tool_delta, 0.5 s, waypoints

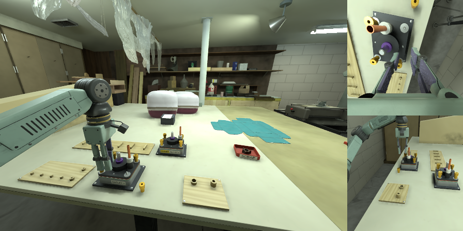R -233 269 345, 0 100 1, 2 1 -100, 28. Base. Camera 377, 0 28 96, 100 0 0

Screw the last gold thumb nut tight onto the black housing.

R593524529499501457501 B500500500
